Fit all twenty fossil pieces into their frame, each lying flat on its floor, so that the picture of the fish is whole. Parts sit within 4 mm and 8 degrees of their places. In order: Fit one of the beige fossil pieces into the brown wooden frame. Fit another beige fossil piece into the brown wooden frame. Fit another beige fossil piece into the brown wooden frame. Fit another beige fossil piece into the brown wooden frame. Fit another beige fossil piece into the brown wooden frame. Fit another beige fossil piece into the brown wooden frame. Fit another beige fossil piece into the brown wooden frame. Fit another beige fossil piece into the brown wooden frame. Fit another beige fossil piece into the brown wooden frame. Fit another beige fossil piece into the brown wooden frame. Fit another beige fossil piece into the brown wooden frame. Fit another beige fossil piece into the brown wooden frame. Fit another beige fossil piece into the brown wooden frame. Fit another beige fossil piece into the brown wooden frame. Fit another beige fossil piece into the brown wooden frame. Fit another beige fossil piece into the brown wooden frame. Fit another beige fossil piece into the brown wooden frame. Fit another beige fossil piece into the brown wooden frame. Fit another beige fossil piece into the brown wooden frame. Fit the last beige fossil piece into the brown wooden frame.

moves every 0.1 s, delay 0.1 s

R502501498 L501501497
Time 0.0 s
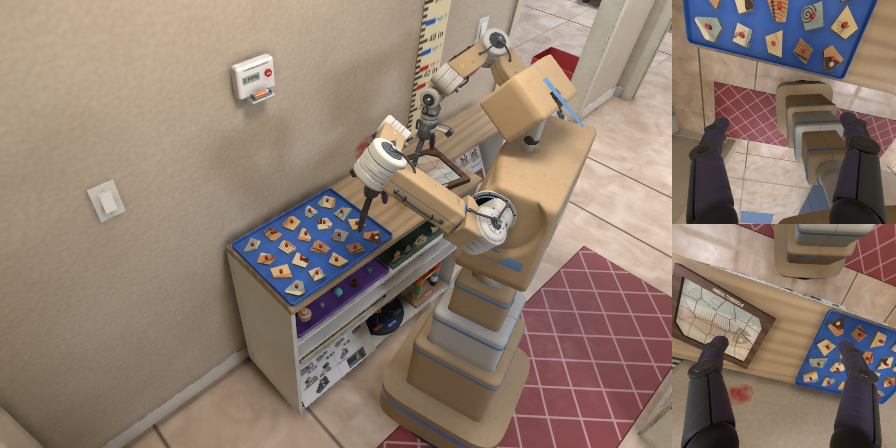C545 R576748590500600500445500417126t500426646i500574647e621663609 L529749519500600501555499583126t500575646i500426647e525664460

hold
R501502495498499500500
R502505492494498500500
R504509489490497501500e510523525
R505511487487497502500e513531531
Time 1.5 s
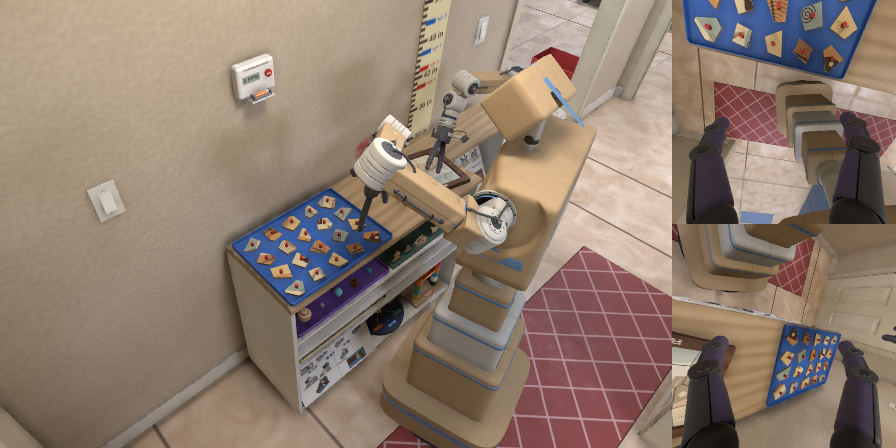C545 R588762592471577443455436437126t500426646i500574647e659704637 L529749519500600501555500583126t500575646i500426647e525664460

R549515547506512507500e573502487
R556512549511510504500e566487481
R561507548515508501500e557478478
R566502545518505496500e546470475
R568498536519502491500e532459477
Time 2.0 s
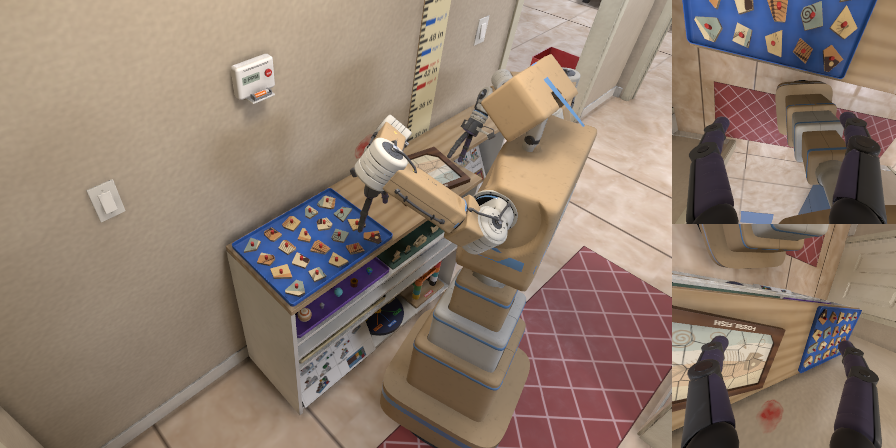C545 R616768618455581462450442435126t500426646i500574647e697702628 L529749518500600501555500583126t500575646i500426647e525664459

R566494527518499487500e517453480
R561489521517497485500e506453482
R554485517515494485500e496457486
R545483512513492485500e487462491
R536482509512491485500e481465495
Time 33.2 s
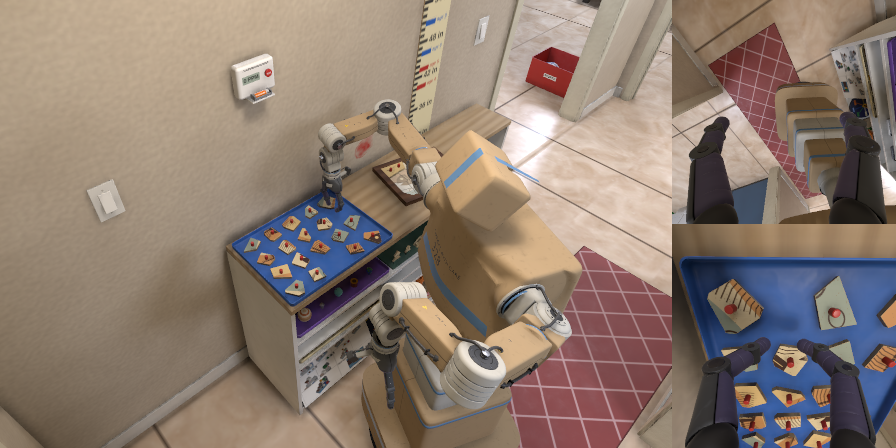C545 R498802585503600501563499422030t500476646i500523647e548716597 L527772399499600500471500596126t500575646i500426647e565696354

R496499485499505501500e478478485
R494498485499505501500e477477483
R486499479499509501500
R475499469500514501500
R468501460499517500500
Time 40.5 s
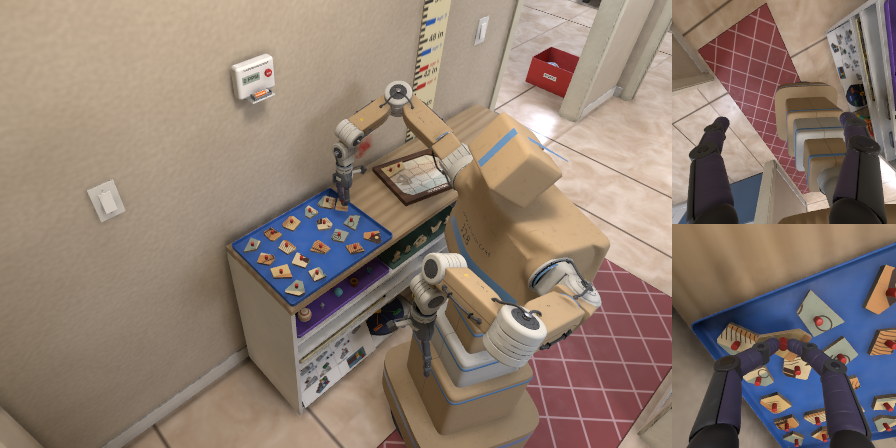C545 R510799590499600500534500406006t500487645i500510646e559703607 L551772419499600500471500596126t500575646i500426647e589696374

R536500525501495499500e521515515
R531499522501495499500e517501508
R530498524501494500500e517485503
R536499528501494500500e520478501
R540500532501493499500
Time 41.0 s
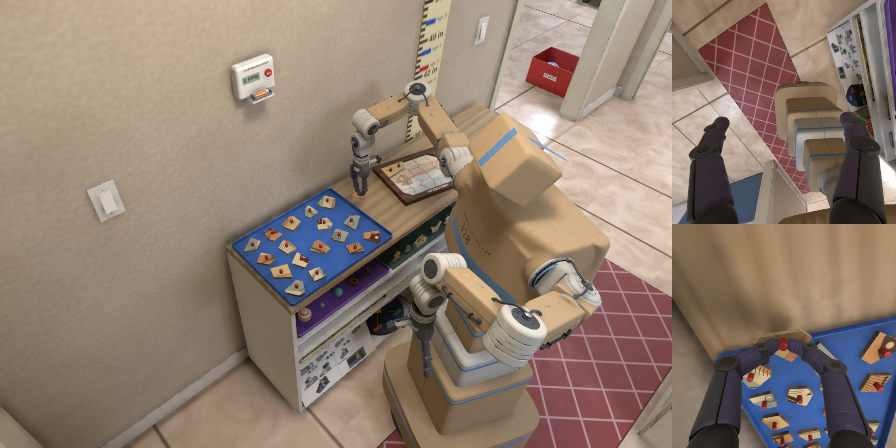C545 R525799604499600499545500410006t500487645i500510646e577707617 L551772419499600500471500596126t500575646i500426647e589696374

R542500535501492500500
R543500537501492500500
R544499538501492500500
R545499539501492500500
R545500538500491500500
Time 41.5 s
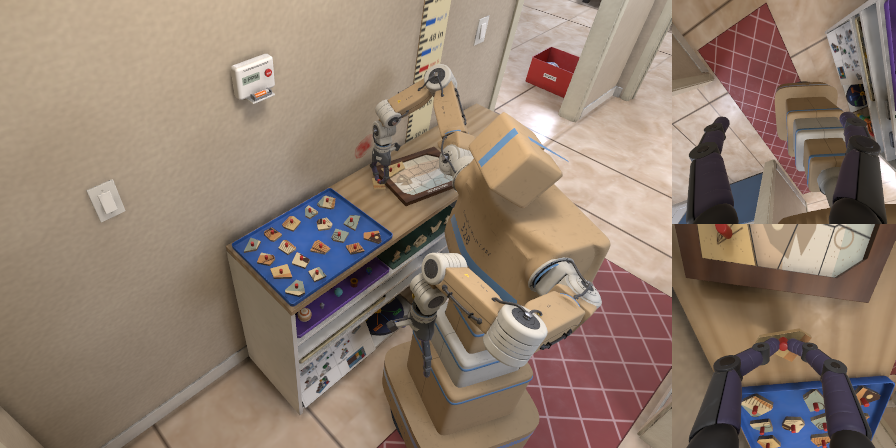C545 R546799622500600500556500417006t500487645i500510646e594692615 L551772419499600500471500596126t500575646i500426647e589696374

R545500538500491500500
R546500538501491500500
R545499537501492500500
R545499538501491500500
R545500538501491500500
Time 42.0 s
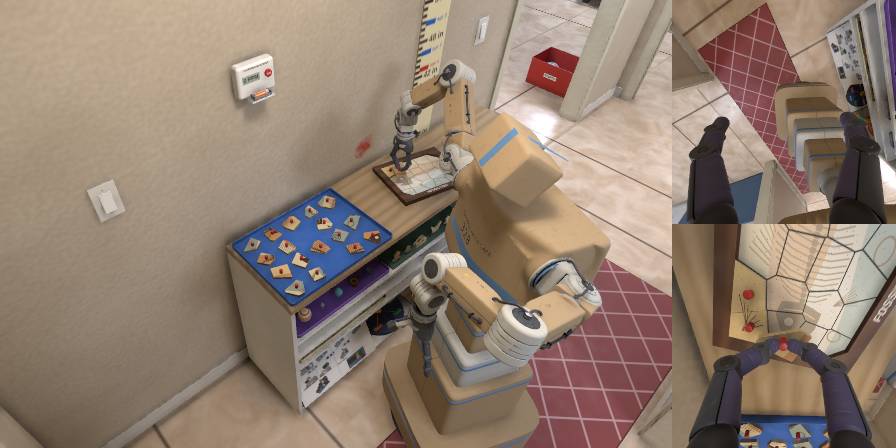C545 R569799642499600500567500426006t500487645i500510646e605688612 L551772419499600500471500596126t500575646i500426647e589696374

R544500537501491499500
R545500538500491499500
R544500537500492500500
R545500537501492500500
R543501534501492500500
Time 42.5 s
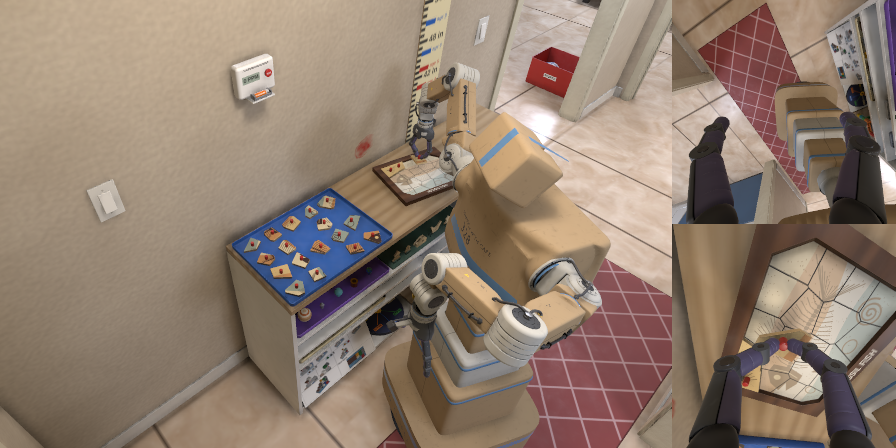C545 R591799662500600499578500437006t500487645i500510646e609691614 L551772419499600500471500596126t500575646i500426647e589696374

R537502529501493500500
R526503520501495500500
R515503510501497499500
R508504502
R504503498
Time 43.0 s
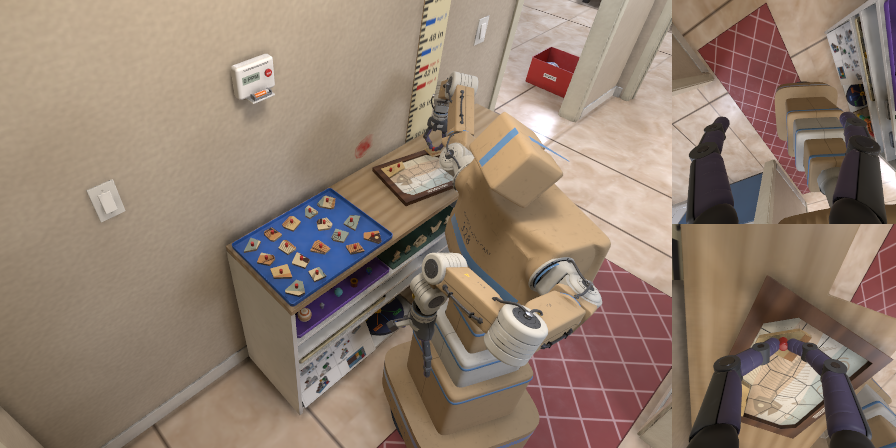C545 R606800676499600499584500446006t500487645i500510646e610700618 L551772419499600500471500596126t500575646i500426647e589696374

hold
hold
hold
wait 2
R502506496
R502511496
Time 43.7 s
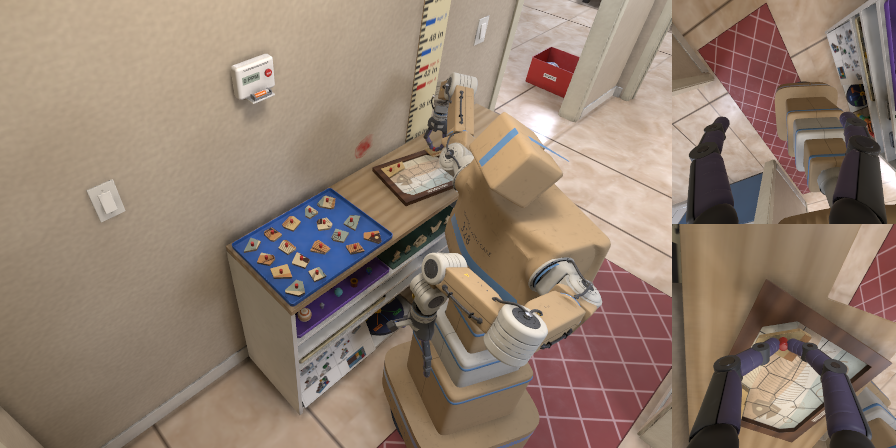C545 R607801676500600500584500446006t500487645i500510646e610700618 L551772419499600500471500596126t500575646i500426647e589696374

R502512496
R503509497
R503508496500501500500
R502507497
R503506497
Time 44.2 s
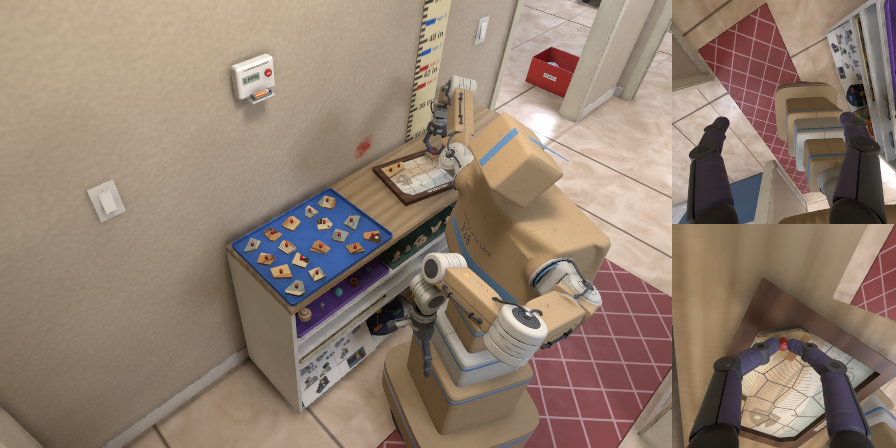C545 R607806675500600500584500446006t500487645i500510646e610704619 L551772419499600500471500596126t500575646i500426647e589696374

R503504498
R503503499
R503502499
R503502498
R503503496
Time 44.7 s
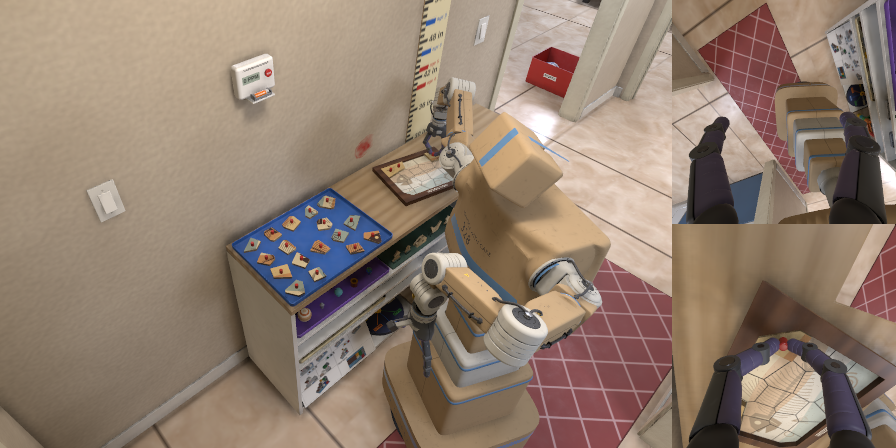C545 R607808677500600500584500446006t500487645i500510646e610706620 L551772419499600500471500596126t500575646i500426647e589696374

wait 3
Rt500505498i500492497
Rt500501500i500499500
R503499497t500498500i500502500
R503497497t500496500i500504500
R502491497t500489500i500512500
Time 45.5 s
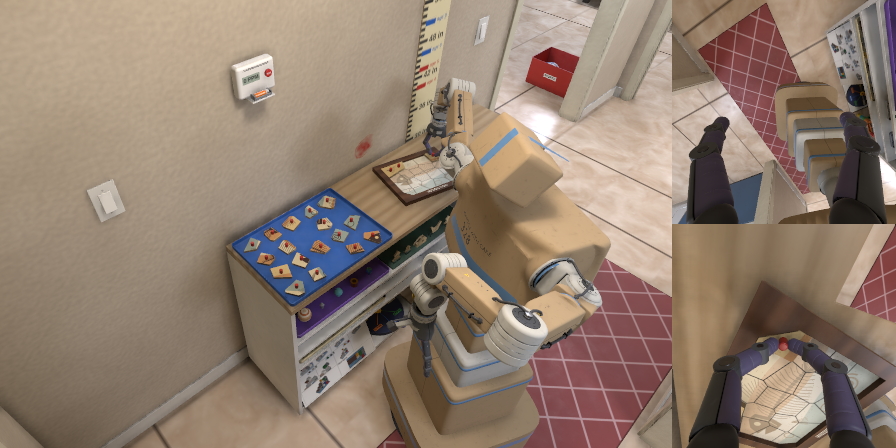C545 R607808676500600500584500446009t500486646i500512647e610706620 L551772419499600500471500596126t500575646i500426647e589696374

R502485496t500490500i500512500
R503484496t500495500i500508500
R503488496t500499500
R502494497
hold
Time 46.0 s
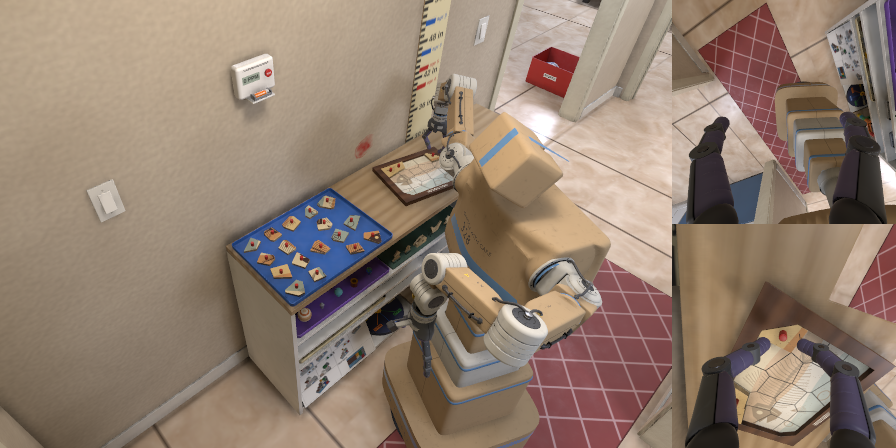C545 R607802676500600500584500446031t500476646i500523647e610702618 L551772419499600500471500596126t500575646i500426647e589696374

R502500497
hold
hold
B504502500
B511505500
L501502498 B520509500
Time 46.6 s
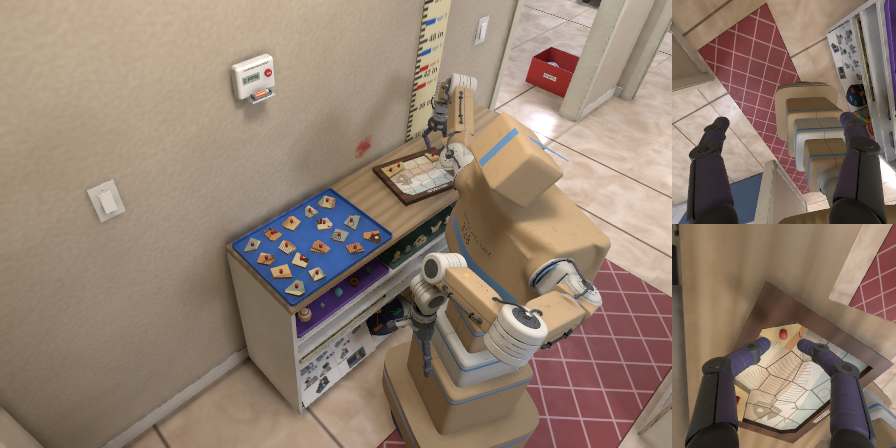C545 R607801676500600500584500446031t500476646i500523647e610701618 L551772419499600500471500596126t500575646i500426647e588696374

B528512501
B535516501
B540519501
R504501496 B546521501
B549522501
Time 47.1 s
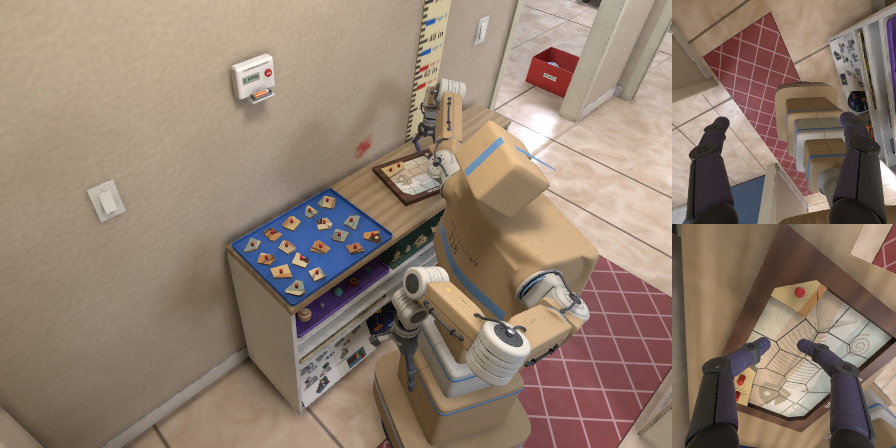C545 R594801665500600500584500446031t500476646i500523647e597701607 L538772407499600500471500596126t500575646i500426647e576697363

B552523501
B553524502
B551523502
R504501498 B550523501
B545520501
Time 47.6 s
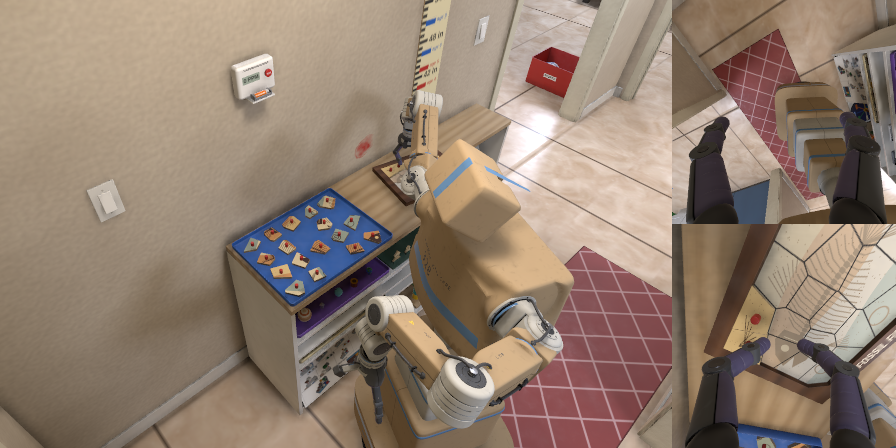C545 R571801646500600500584500446031t500476646i500523647e575701588 L517772388499600500470500595126t500575646i500426647e555696343

B541518501
B534515501
R503501498 B527513501
B519509501
B510505500
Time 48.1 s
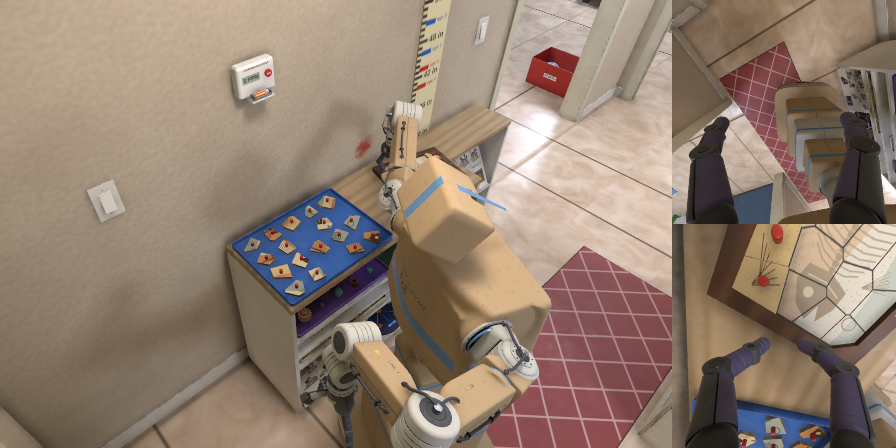C545 R554801631500600500585500447031t500476646i500523647e558702573 L501772373499600500470500595126t500575646i500426647e539696329

hold
hold
R502500498
hold
hold
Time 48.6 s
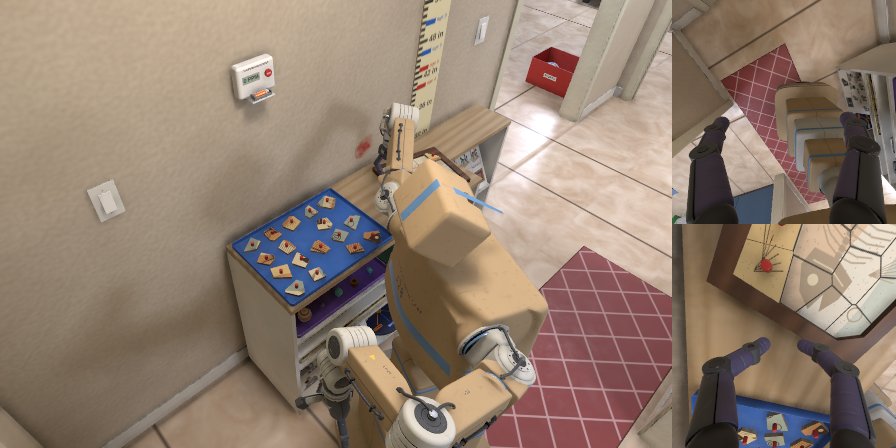C545 R553802630500600500585500447031t500476646i500523647e556702571 L499772371499600500470500595126t500575646i500426647e537696327

hold
hold
R499500494500501500500
R494500488500502500500
R485501477500506500500
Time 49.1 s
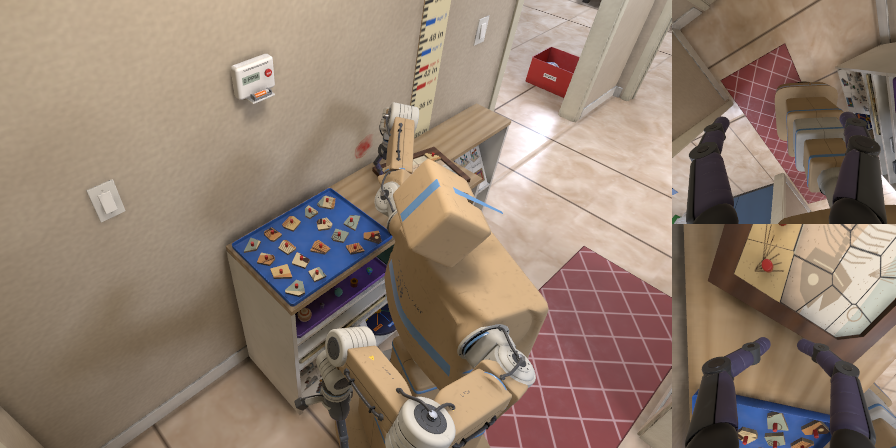C545 R552801629500600500584500446031t500476646i500523647e556701571 L499772371499600500470500595126t500575646i500426647e537696327

R477502468500509500500
R470502459500511500500
R465501454500512500500
R464500453500512500500
R464500453500512501500
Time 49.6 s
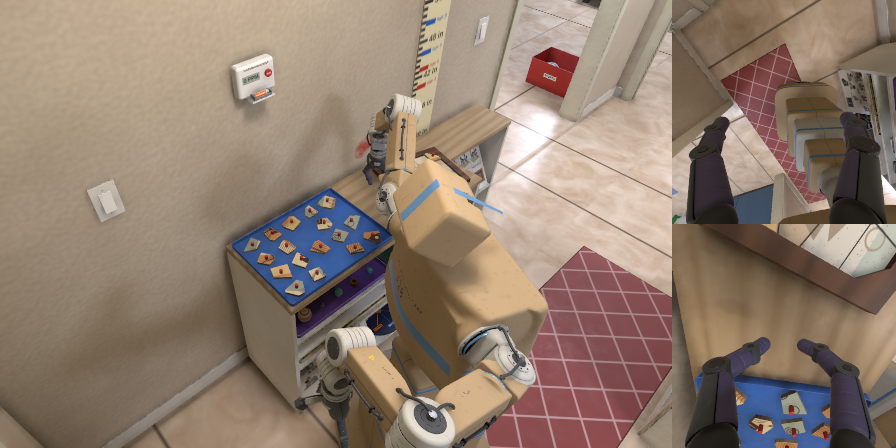C545 R538802613500600501575500434031t500476646i500523647e556691567 L499772371499600500470500595126t500575646i500426647e537696327

R464500453499512501500
R464500454499513500500
R463501453499513500500
R465501454499512500500
R465500454499512501500e472518511
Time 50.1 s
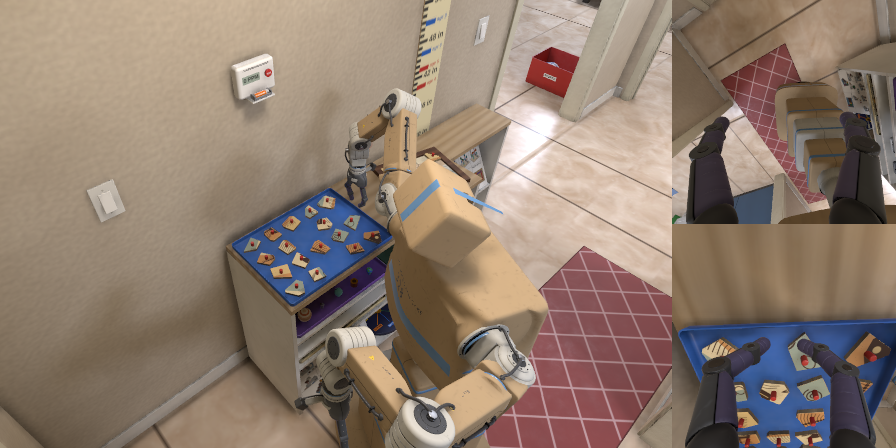C545 R518802590501600501558500419031t500476646i500523647e553687565 L499772371499600500470500595126t500575646i500426647e537696327

R464500454500512501500e470521512
R464500454500512500500
R464501453499513500500
R464501453499513500500
R465501454500513500500
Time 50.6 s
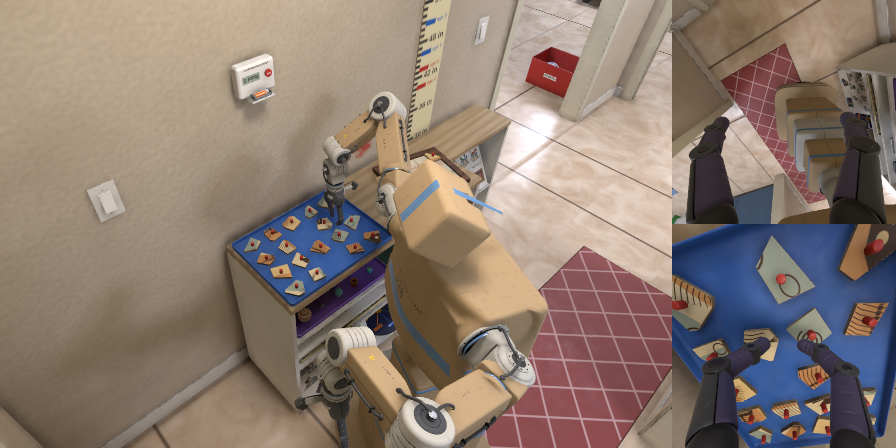C545 R499802566500600501539500408031t500476646i500523647e543693568 L499772371499600500470500595126t500575646i500426647e537696327

R465500453500512501500
R466500456500511501500e452551503
R475500465500509500500e460550501
R485500476500507500500e472544500
R492499483500504500500e480533498
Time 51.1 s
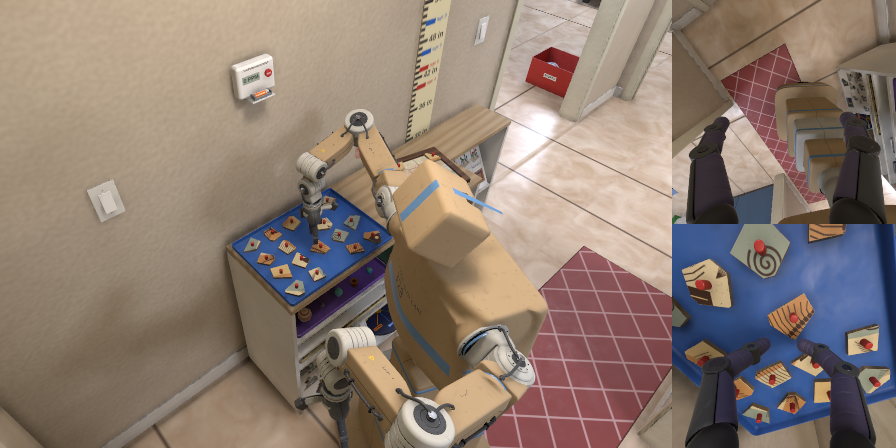C545 R481802545501600501520500402031t500476646i500523647e523710571 L499772371499600500470500595126t500575646i500426647e537696327

R493498487500505501500e483513495
R492499486500505501500e481487489
R490498484499504501500e478469483
R484499477499504501500e469465473
R473498466499508501500
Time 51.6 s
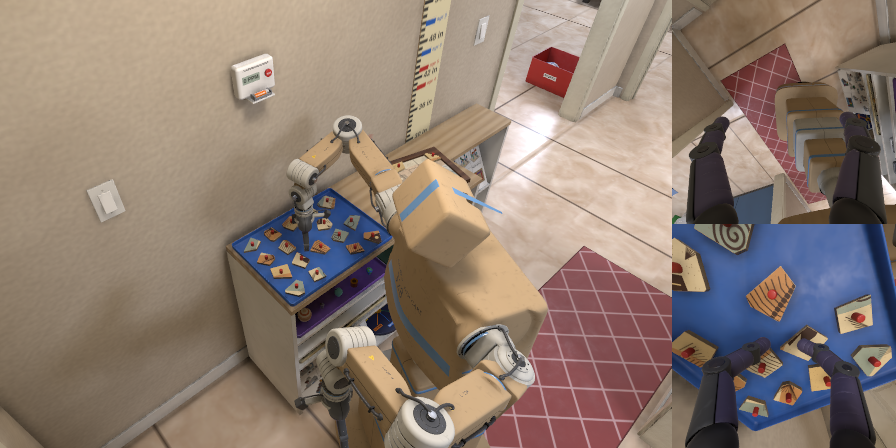C545 R475802538501600501512501401031t500476646i500523647e514711567 L499772371499600500470500595126t500575646i500426647e537696327

R466500456500510501500
R465502452499511501500
R472503459499509501500
R481504470499507501500
R489504481499504501500
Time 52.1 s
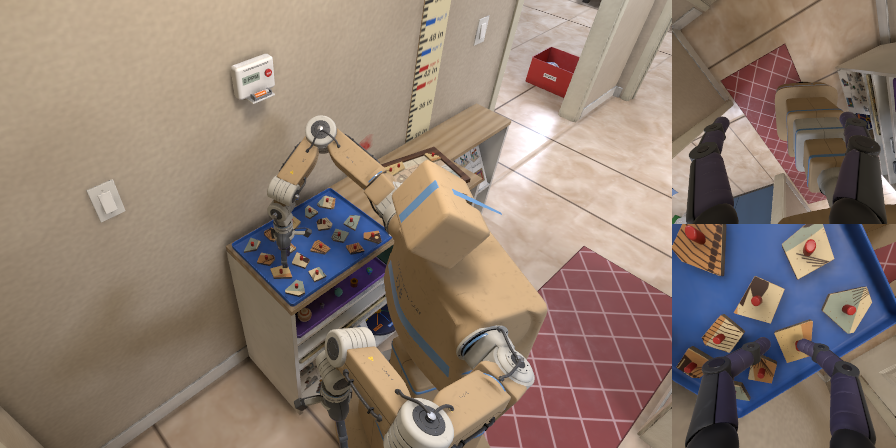C545 R459803519501600501495501400031t500476646i500523647e494699546 L499772371499600500470500595126t500575646i500426647e537696327

R496504491
hold
R502501499499500500500
hold
R503500498
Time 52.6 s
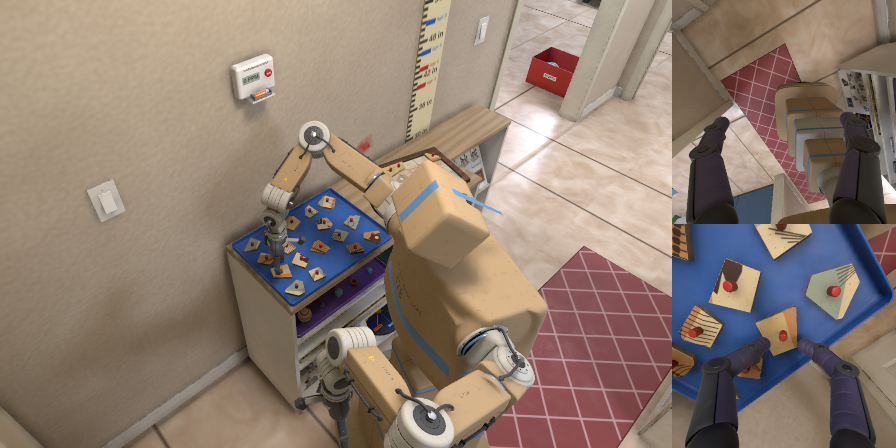C545 R455805515500600500491500400031t500476646i500523647e491699542 L499772371499600500470500595126t500575646i500426647e537696327

hold
hold
hold
R503505499t500505500i500495500
R503509499
R503512499t500505500i500495500
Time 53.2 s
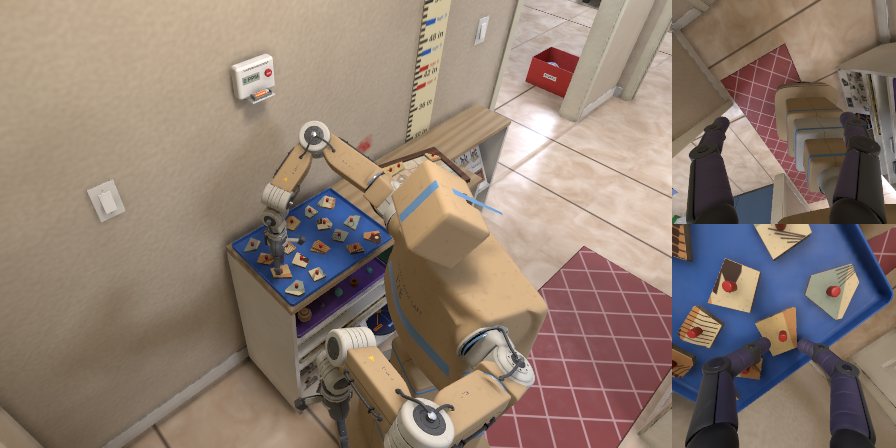C545 R455805515500600500491500400029t500477646i500523647e491700542 L499772371499600500470500595126t500575646i500426647e537696327

R504512499t500505500i500494500
R504509499t500505500i500495500
R503505498t500505500i500494500
Rt500505500i500494500
Rt500505500i500494500
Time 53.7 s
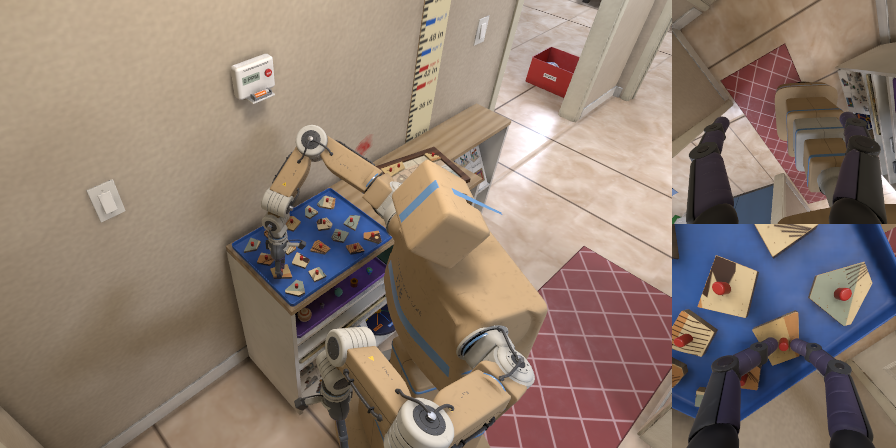C545 R456810515500600500491500400012t500486646i500514647e489702541 L499772371499600500470500595126t500575646i500426647e537696327

R503499499t500501500i500498499
R503498499t500504498i500492496
R503495499t500508496i500486493
R503491498t500511495i500484493
R502489498
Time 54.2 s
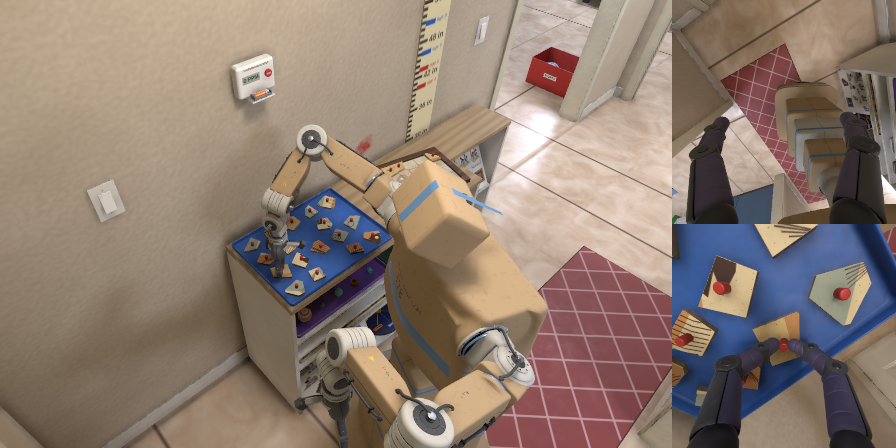C545 R456809515500600500491500400007t500487646i500511646e489702542 L499772371499600500470500595126t500575646i500426647e537696327

R503491498t500511495i500484493
R503495498t500509496i500487494
Rt500505498i500492497
Ri500493498
hold
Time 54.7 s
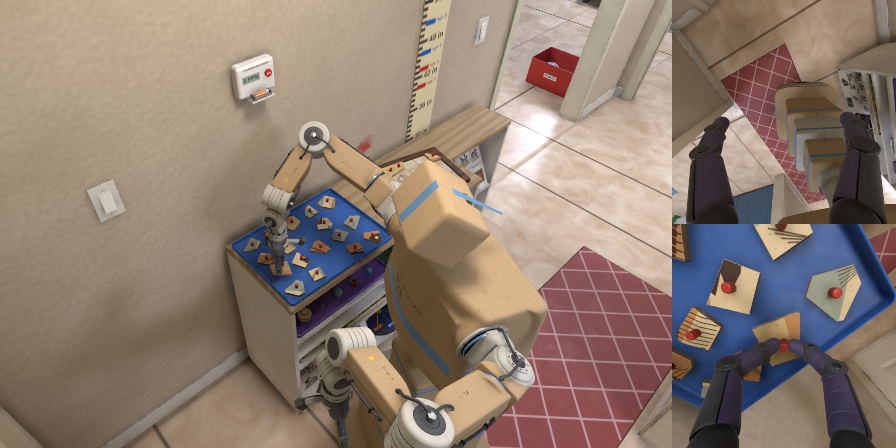C545 R456806515500600500491500400007t500488646i500511646e490700542 L499772371499600500470500595126t500575646i500426647e537696327

R503498499t500505498
R503492499i500492497
R503485498
R502482498
R503484498
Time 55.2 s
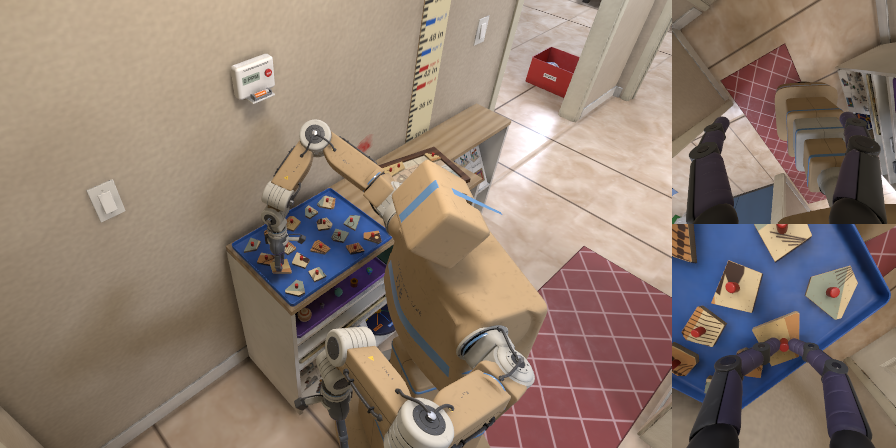C545 R456803515500600500492500400007t500488646i500512647e492698543 L499772371499600500470500595126t500575646i500426647e537696327

R503490498
hold
hold
hold
B497499500
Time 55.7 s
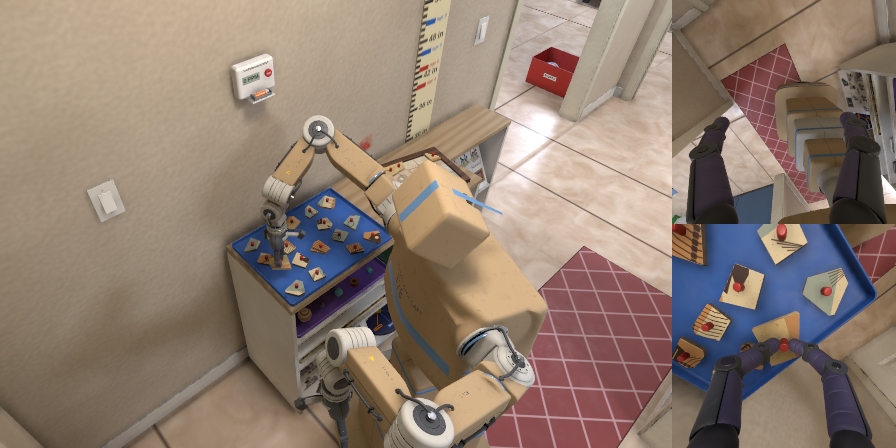C545 R455798515500600500491500400007t500488646i500512647e493696543 L499772371499600500470500595126t500575646i500426647e537696327

B489495500
L504501500 B477490500
B464485500
B454481500
B446478499
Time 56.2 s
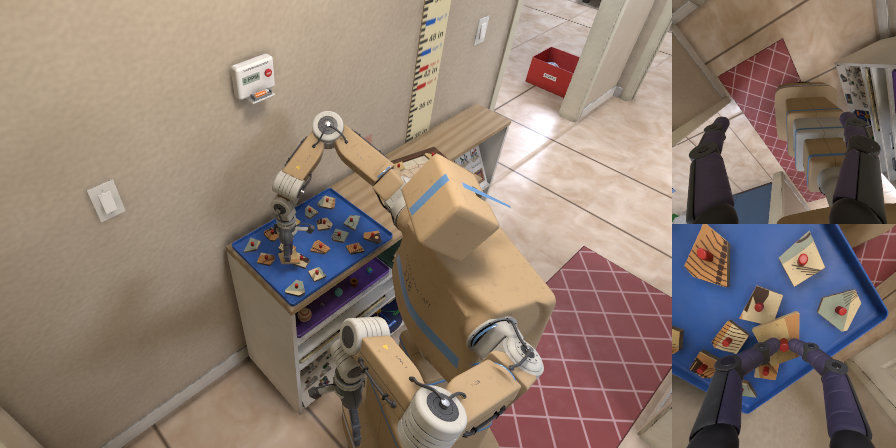C545 R465798523500600500491500400007t500488646i500512647e501696550 L508772379499600500470500595126t500575646i500426647e545696334

B442476499
B439475499
B441476500
B445477500
B453480499
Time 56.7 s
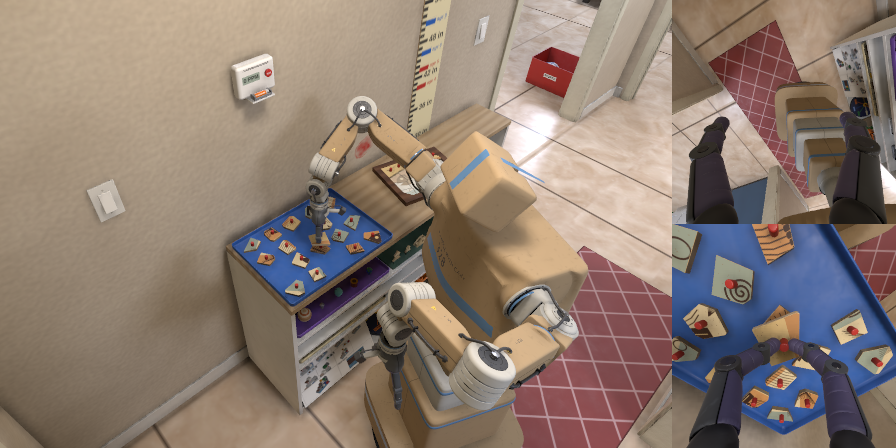C545 R490798544500600500491500400007t500488646i500512647e525696570 L533772400499600500470500595126t500575646i500426647e569696354

B464485499
B476490500
B488495500
hold
R502500498
